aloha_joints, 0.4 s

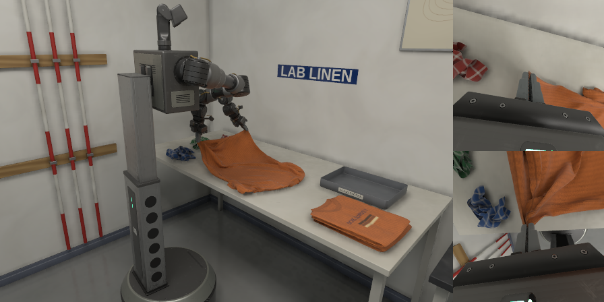R joints 76 -17 -114 105 -61 -32 19, 299 132 187, 12 29 -95, 15 -95 -27, 2. L joints 81 17 -124 74 -29 -35 -32, 711 182 185, 68 1 -74, 7 -100 5, 3. Torso joints 938. Base. Camera -617 -1443 736, 55 77 -32, 81 -58 1
[1.420, 0.301, -2.172, 1.298, -0.499, -0.615, -0.563, 0.03, 1.335, -0.290, -1.993, 1.834, -1.067, -0.564, 0.327, 0.02, 0.938, 0.000, 0.000, 0.000]

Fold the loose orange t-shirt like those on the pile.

[1.313, 0.315, -2.188, 1.186, -0.404, -0.611, -0.651, 0.00, 1.118, -0.289, -1.985, 1.643, -0.982, -0.720, 0.053, 0.01, 0.938, 0.000, 0.000, 0.000]
